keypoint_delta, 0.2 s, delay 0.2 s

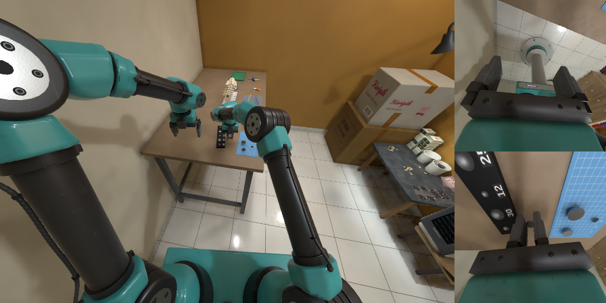R 17 649 710, 0 100 -1, 100 0 0, 15. L -175 443 511, 0 100 0, 100 0 -5, 94. Camera 699, 0 74 67, 100 0 0

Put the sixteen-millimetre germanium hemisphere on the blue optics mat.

R576504536504500500495500500 L500500500
